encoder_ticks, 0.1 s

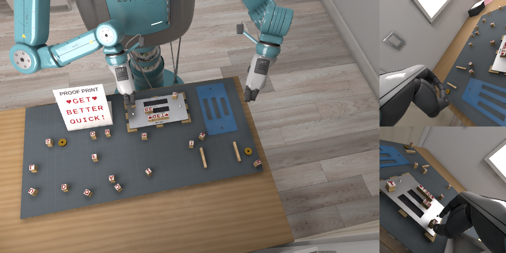R joints 38 28 -68 135 4 -106 71, 363 -80 78, 0 0 -100, 100 2 0, 10, tips 16 29 124, 16 65 126, 6 43 74. L joints 33 37 -7 120 49 -95 5, 482 270 185, 0 0 -100, -91 42 0, 0, tips 17 -42 106, 19 -54 107, 7 -44 68. Torso joints 295. Base. Camera 868 -30 876, -41 14 -90, 22 97 5
2480,2364,1279,3584,2094,841,2852,10,16,29,124,16,65,126,6,43,74,2419,2474,1972,3419,2610,964,2102,0,17,-42,106,19,-54,107,7,-44,68,295,0,0,2048

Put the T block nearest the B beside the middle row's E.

2480,2364,1282,3582,2094,840,2854,10,16,29,124,16,65,126,6,44,74,2419,2474,1972,3419,2610,964,2102,0,18,-43,106,19,-52,106,6,-44,67,295,0,0,2048
